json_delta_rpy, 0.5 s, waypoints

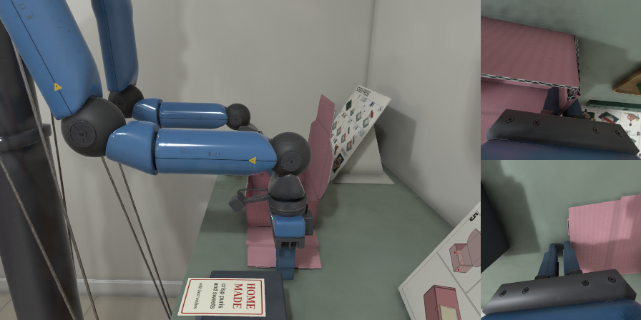R 504 -193 12, 0 0 -100, -7 100 0, 15. L 514 210 37, 55 1 -84, 1 100 3, 13. Base. Camera 458 -738 401, -6 95 -31, 100 6 -1

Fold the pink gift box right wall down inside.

{"right": {"position": {"x": -2.5, "y": 6.1, "z": 14.1}, "rotation": {"roll": 2.4, "pitch": -12.7, "yaw": -1.4}, "grip": 0.17}, "left": {"position": {"x": 0.3, "y": 0.0, "z": -1.2}, "rotation": {"roll": 1.1, "pitch": 0.8, "yaw": 0.2}, "grip": 0.07}, "base": {"forward": 0.0, "left": -0.2, "turn_left": 0.0}}
